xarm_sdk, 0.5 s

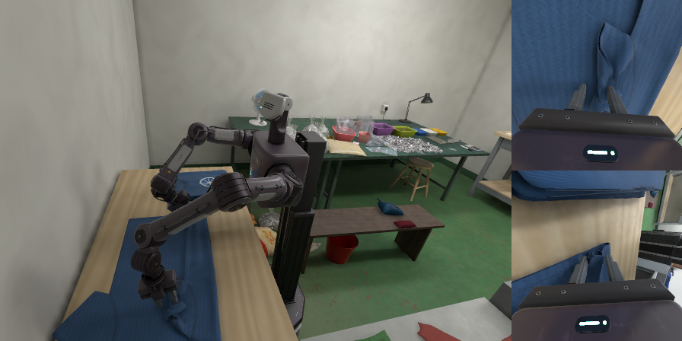R 403 -114 31, -71 -1 -70, -70 -1 71, 34. L 502 375 29, -23 -1 -97, -97 -2 23, 40. Base. Camera 422 980 852, -25 -85 -46, -97 24 9
right.set_servo_cartesian([403.3, -114.0, 30.7, 134.8, 0.0, -88.8])
right.set_gripper_position(264)
left.set_servo_cartesian([502.0, 375.4, 29.4, 166.9, -0.2, -88.9])
left.set_gripper_position(307)
base.move(0.0, 0.0, 0.0)

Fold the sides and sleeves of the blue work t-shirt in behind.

right.set_servo_cartesian([403.9, -114.5, 33.6, 139.9, -0.1, -88.8])
right.set_gripper_position(265)
left.set_servo_cartesian([503.3, 376.1, 27.4, 169.9, -0.1, -88.9])
base.move(0.1, 0.1, 0.0)
